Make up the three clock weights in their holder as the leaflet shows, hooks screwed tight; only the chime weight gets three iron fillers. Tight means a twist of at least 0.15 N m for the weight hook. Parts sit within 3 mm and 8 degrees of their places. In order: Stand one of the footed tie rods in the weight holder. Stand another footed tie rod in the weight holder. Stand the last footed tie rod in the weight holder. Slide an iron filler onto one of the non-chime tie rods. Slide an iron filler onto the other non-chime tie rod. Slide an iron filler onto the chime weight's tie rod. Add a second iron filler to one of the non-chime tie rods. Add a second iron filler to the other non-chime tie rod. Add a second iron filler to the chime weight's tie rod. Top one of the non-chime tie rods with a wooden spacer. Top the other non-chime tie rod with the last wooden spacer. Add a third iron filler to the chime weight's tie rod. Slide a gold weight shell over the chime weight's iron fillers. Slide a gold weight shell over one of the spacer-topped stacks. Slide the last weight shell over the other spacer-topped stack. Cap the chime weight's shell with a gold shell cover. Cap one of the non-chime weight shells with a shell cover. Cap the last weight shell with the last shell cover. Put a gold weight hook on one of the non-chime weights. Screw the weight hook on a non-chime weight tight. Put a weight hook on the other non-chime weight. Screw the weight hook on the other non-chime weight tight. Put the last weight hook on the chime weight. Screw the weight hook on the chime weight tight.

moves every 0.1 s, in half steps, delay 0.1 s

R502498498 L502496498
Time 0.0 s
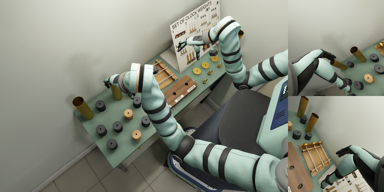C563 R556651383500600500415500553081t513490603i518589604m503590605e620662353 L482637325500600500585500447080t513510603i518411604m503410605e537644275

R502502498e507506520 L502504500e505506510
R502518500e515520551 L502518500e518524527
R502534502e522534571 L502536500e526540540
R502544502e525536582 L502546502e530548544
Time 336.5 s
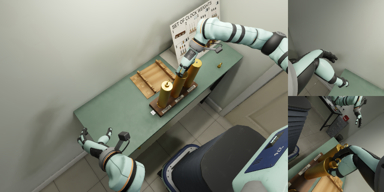C563 R549657361500600500442500419022t513522604i520557605m505557605e632625374 L465637287493564576600500508066t513500605i520421606m505421605e498645190

R502496498500396500500t500504500i500496500m500496500
R502496498500402500500t500504500i500496500m500496500
R502496498500440500500i500496500m500496500
R502496498502480500500t500499500i500496500m500501500
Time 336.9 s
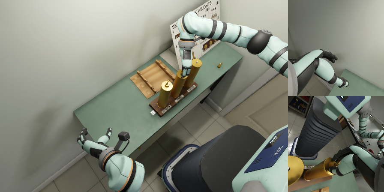C563 R549657361500600499501499400015t513525605i520553605m505553605e618620371 L465637287493564576600500508066t513500605i520421606m505421605e498645190

Rt500504499i500498500m500499500
Rt501514496i499495498m500495498
R502496500500508500500t501519494i499494498m500492497
R502496498500544500500t502517494i499494498
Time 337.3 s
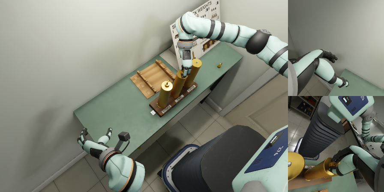C563 R549657361500600500504500400013t513527604i520551605m505553605e616619371 L465637287493564576600500508066t513500605i520421606m505421605e498645190

R502496498500584500500t502517494i499493498m500491497
R504496498500600500500t502518493i498492497m500490496e579534515
R504496498500604500500t502520492i498491496m499489495
R502496500500604502500t502523491i498490496m499488495
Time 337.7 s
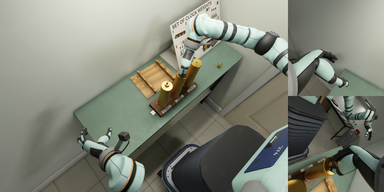C563 R549657361501600501437501423012t513528604i520551605m505552605e632625374 L465637287493564576600500508066t513500605i520421606m505421605e498645190

R502496500500604502500
R502496500500604502500
R502496498500604502500m500488494e530488504
R502496498500604502500
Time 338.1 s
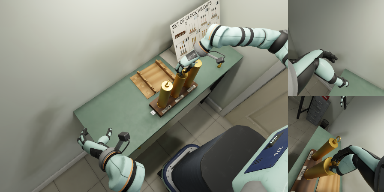C563 R549657361501600501402501482011t513528604i520551605m505552605e642624375 L465637287493564577600500508066t513500605i520421606m505421605e498645190

R502496500500604502500
R502496500500604500500
R502496500498604500500
R502496500500604500500
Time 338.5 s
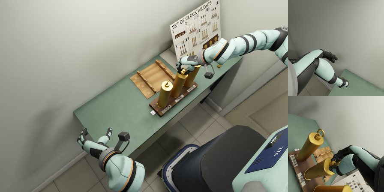C563 R549657361501600500419501558011t513528604i520551605m506552605e639621376 L465637287493564576600500508066t513500605i520421606m505421605e498645190

R502496500502596500500t502517494i498492498m499491496
R502494500502558500500t501506498i499497499m500497499
R504494500500512500500t500499500i500501500m500501500
R506496500498460498500t501499500i500502500
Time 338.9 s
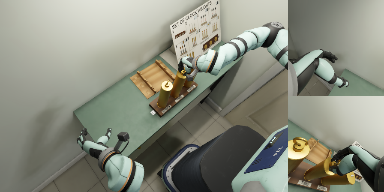C563 R549657361499600500460500591013t512526605i520551605m505553605e625614375 L465637287493564577600500508066t513500605i520421606m505421605e498645190

R506498500500418498500t501499500i500502500m500502500
R506498500500402500500t500499500i500502500m500503500
R504498500500398500500t500494500i500505500m500506500
R502498500498396502500i500507500
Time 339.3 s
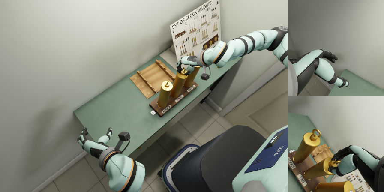C563 R549657361501600500416501554018t513525605i521555605m505556605e636620376 L465637287493564576600500508066t513500605i520421606m505421605e498645190

R500496500498404502500m500503500e534518498
R500494500500440504500i500501500
hold
R502498500
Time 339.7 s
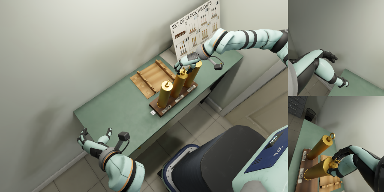C563 R549656361500600500400500500027t513520605i521559605m505560605e644623376 L465637287493564576600500508066t513500605i520421606m505421605e498645190

hold
R502496498496500500500t500499500i500502500m500501500
R502496500484498497500
R502494500472494496500t500499500
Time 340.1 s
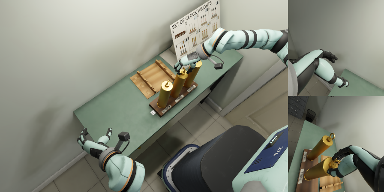C563 R549656361501600495400501500029t513519605i521560605m505560605e644623376 L465637287493564576600500508066t513500605i520421606m505421605e498645190

R502492502468494498500
R502492502466494496500
R502492502466494496500
R502494502468494498500
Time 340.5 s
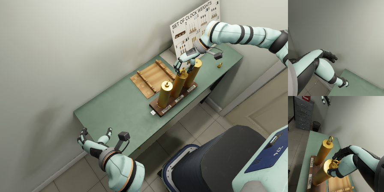C563 R549655361504595470400503494030t513519605i521561605m505560605e643624375 L465637287493564576600500508066t513500605i520421606m505421605e498645190

R502494500468494498500
R502494500466494496500
R502494502466494496500
R502494502466494498500
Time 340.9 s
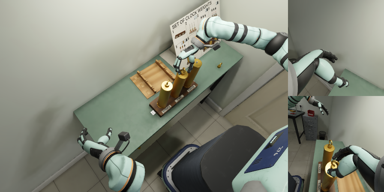C563 R549654361509584447401503489030t513519605i521561605m505560605e640627375 L465637287493564576600500508066t513500605i520421606m505421605e498645190

R502496500466494498500
R502498500468494496500t500504500i499498500m500497500
R502498500468494496500t500506500i499492500m500491500
R500498500466494496500i500489500m500490500
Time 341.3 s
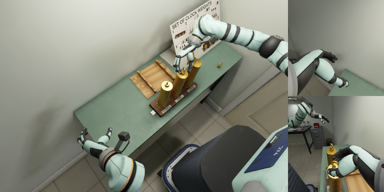C563 R549653360513567427401502483024t513521605i520558605m505557605e635630373 L465637287493564576600500508066t513500605i520421606m505421605e498645190

R500500502466494496500t500505500i500495500m500495500
R502500500470496496500t500504500i500495500m500496500e469526484
R502498498482498499500t500505500m500498500
Rt500507498i499495499m500495498
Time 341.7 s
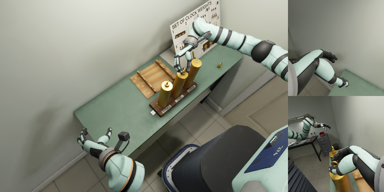C563 R549653360517550415402500480011t513527605i520551605m505550606e630634371 L465637287493564576600500508066t513500605i520421606m505421605e498645190

R504498498t500502500i500499500m500499500
Rt500502500i500498500m500498500
Rt500502501i501496501m500496501
Rt500504500i500495500m500495500
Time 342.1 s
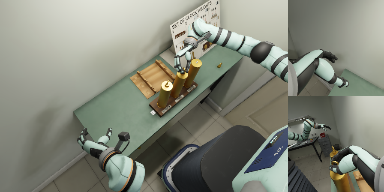C563 R549653360517550415402500480005t513531605i520548606m505548606e630634370 L465637287493564576600500508066t513500605i520421606m505421605e498645190

Rt500505500i500494500m500501500
R504498498500502500500t500503500i499497499m500499499
R506498498500514500500t501512496i498492497m499492497e522518497
R508498498500528500500t503523489i496487494m499486493e544532495
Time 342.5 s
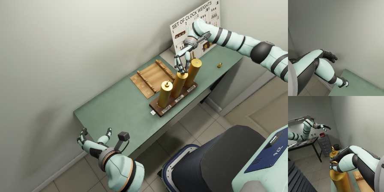C563 R549653360515550415402500482001t513532605i520546606m506547606e630634371 L465637287493564576600500508066t513500605i520421606m505421605e498645190

R508498500500536500500t504530483i496483492m498483491e556532493
R508498498500538500500
R508500496500536500500t505525486i497482492
R506500496498536500500i498484492
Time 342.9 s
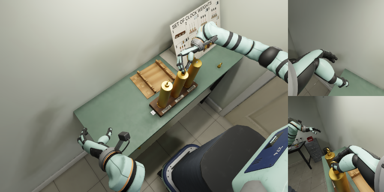C563 R549653360490550414401500512000t512538603i518543605m507543605e645641369 L465637287493564576600500508066t513500605i520421606m505421605e498645190

R506500496498536500500t505525485
R506500496500536500500
R506500494500538500500
R506500494500538500500
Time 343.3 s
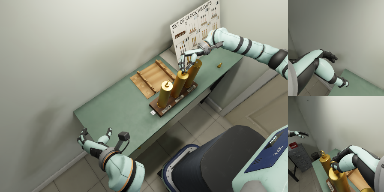C563 R549653360469550419407500536000t513538603i520543605m506543605e653642368 L465637287493564576600500508066t513500605i520421606m505421605e498645190

R506500494500536500500
R504500492500536500500
R502502492500536500500
R502502492500536500500
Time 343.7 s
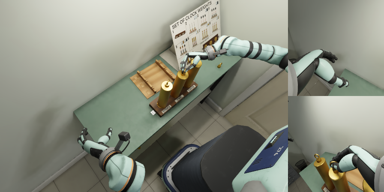C563 R549653360446551433422500563000t513538603i520543605m507543605e664639367 L465637287493564576600500508066t513500605i520421606m505421605e498645190

R502502492500536500500
R502502492498536502500
R500500492500538502500
R500500494500536500500
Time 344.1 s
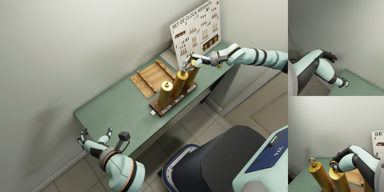C563 R549653360430551450442500581000t512538603i520543605m507544605e666647362 L465637287493564576600500508066t513500605i520421606m505421605e498645190

R500500496500522500500
R500500498500510502500
hold
hold
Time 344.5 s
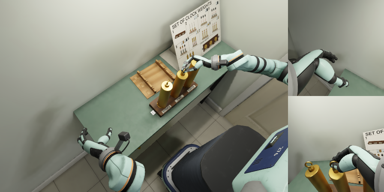C563 R549653360425550457450500587000t512538603i520544606m507544605e665652359 L465637287493564576600500508066t513500605i520421606m505421605e498645190

R500500498500512500500
R500500498500526500500
R500500498500532500500
R500500498500530500500
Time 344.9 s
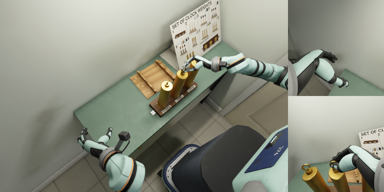C563 R549653361420550466461500592000t512538603i520544606m507544605e664656356 L465637287493564576600500508066t513500605i520421606m505421605e498645190

R500500498500520500500
hold
hold
Rt505525486i495484492
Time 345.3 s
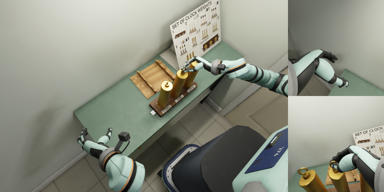C563 R549653361417550475471500596000t512537603i520544606m507544605e660662351 L465637287493564576600500508066t513500605i520421606m505421605e498645190

Rt503515492i498492496m498493494
Rt502495499i500508500m499508499
Rt501480502i500518501m500517501
Rt501475502i499519500m500516501
Rt500477501m499514500
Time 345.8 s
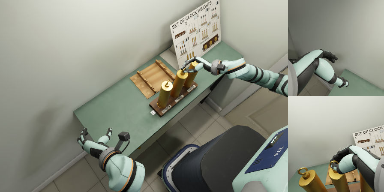C563 R549653361417550475472500596006t513533603i521551606m506551605e660662351 L465637287493564576600500508066t513500605i520421606m505421605e498645190

Rt500491500m499506500
Rt500499500i500501500
hold
hold
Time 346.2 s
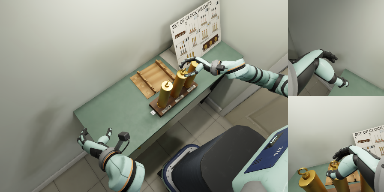C563 R549653361417550476472500596037t513514605i520563606m505564605e660663351 L465637287493564576600500508066t513500605i520421606m505421605e498645190

hold
R504494500500502500500
R510476505500510494500
R522458509503518488500t500501500i500499500m500499500
R539462520503524484500
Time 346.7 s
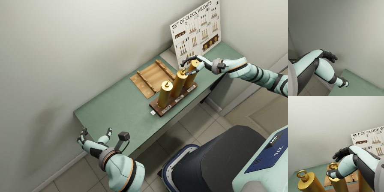C563 R550650362418553480477501597036t513515605i520563606m505564605e658663351 L465637287493564576600500508066t513500605i520421606m505421605e498645190

R552476533501530480500t500501500
R564490542499530478500e507488512
R571502548499530478500e522486509
R575514552499530478500e528490502
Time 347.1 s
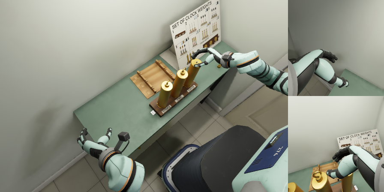C563 R565647372425566499501502600035t513516605i520562606m505563605e659660354 L465637287493564577600500508066t513500605i520421606m505421605e498645190

R577524554497532478500e532494498
R577532556495532478500
R575536556495532478500
R571544554495532478500
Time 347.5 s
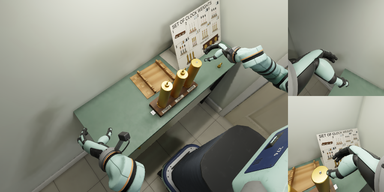C563 R580653383436576512522503598034t513516605i520562606m505563605e665659353 L465637287493564577600500508066t513500605i520421606m505421605e498645190

R569550552495532480500
R563550550495532480500e519502489
R558550543495532480500e508504492
R554550539493534482500e493518484
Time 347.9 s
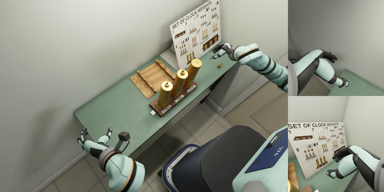C563 R596666396455586522547502588034t513516605i520562606m505563605e670659350 L465637287493564576600500508066t513500605i520421606m505421605e498645190

R552548535493534484500e474538470
R548546531493534486500e460546462
R544548531491534485500e450546461
R542546528489534485500e444540465
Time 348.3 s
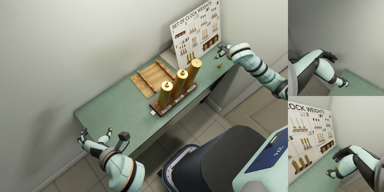C563 R607677404471592526568501573034t513516605i520562606m505563605e663668343 L465637287493564576600500508066t513500605i520421606m505421605e498645190

R543544524489534485500e442532469
R541540524489534487500e439524475
R537538522489534489500e437516480
R535538520487532489500e437510488
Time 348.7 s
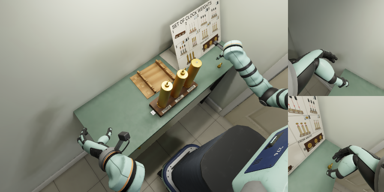C563 R616686409485596522585501553034t513516605i520562606m505563605e650674337 L465637287493564576600500508066t513500605i520421606m505421605e498645190

R533536520487532489500e438502496
R531536518486534491500e438496502
R527532518484534493500e443488511
R523528515484532493500
